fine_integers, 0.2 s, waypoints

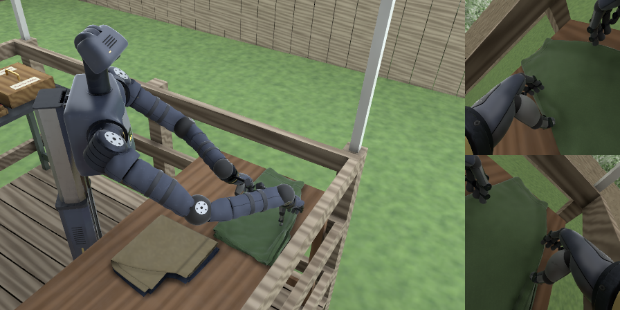R 681 -175 64, -3 2 -100, 65 76 -1, 69, tips 15 5 124, 21 89 126, 4 89 125, -13 89 121, -28 91 109. L 540 -46 64, 2 -4 -100, -76 -65 1, 70, tips 15 -5 124, 21 -89 125, 4 -89 125, -13 -89 122, -28 -91 109. Base. Camera 259 -1318 1224, 14 80 -59, 99 -17 2
68080,-17457,6440,-10803,-29115,-52,6916,1484,504,12421,2114,8922,12557,350,8919,12520,-1269,8946,12142,-2778,9102,10862,53953,-4575,6433,28284,-13023,463,6961,1487,-457,12443,2079,-8911,12506,382,-8925,12496,-1255,-8931,12187,-2773,-9102,10861,0,0,0

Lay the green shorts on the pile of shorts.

68035,-17354,6521,-10814,-29133,-53,6928,1487,542,12418,2111,8942,12555,353,8939,12521,-1262,8884,12142,-2771,9022,10823,53975,-4459,6363,28306,-13111,419,6951,1489,-425,12441,2076,-8932,12505,384,-8945,12497,-1247,-8871,12186,-2788,-8968,10931,-1,0,0
